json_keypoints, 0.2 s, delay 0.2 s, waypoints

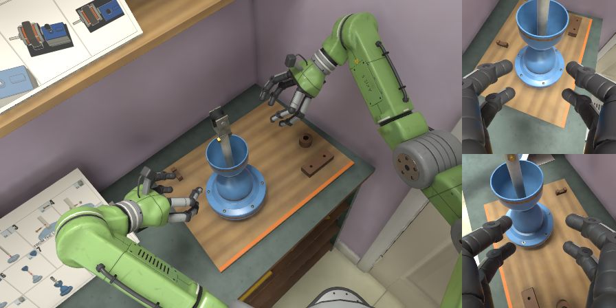R 543 -149 1164, 29 71 -65, 92 -38 -1, 59, tips 18 -37 147, 18 38 146, -18 38 147, -18 -38 147. L 515 161 1160, 23 -73 -64, -95 -30 0, 59, tips 18 38 147, 18 -38 147, -18 -38 147, -18 38 147. Base. Camera 130 231 1786, 50 -28 -82, -63 -77 -12
{"right": {"points": [508.4, -233.9, 1241.1, 506.6, -133.9, 1163.9, 579.9, -164.3, 1163.5], "thumb": [18.0, -37.5, 146.5], "index": [18.4, 37.9, 146.5], "middle": [-18.4, 37.9, 146.7], "ring": [-18.4, -37.8, 146.8]}, "left": {"points": [487.4, 248.6, 1237.7, 476.9, 149.1, 1160.4, 552.5, 172.8, 1160.2], "thumb": [18.4, 37.8, 147.0], "index": [18.4, -37.5, 146.6], "middle": [-18.4, -37.6, 146.6], "ring": [-18.4, 37.6, 146.6]}, "base": [0.0, 0.0, 0.000]}

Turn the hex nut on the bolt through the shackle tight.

{"right": {"points": [507.3, -234.3, 1241.8, 503.8, -133.7, 1165.3, 577.8, -163.6, 1164.2], "thumb": [18.0, -37.7, 146.5], "index": [18.4, 38.3, 146.5], "middle": [-18.4, 38.2, 146.8], "ring": [-18.4, -38.2, 146.8]}, "left": {"points": [486.1, 249.3, 1238.1, 474.0, 149.8, 1161.1, 550.5, 172.6, 1160.9], "thumb": [18.4, 38.0, 147.1], "index": [18.4, -38.5, 146.6], "ring": [-18.4, 37.9, 146.6]}, "base": [-0.5, 0.0, 0.000]}
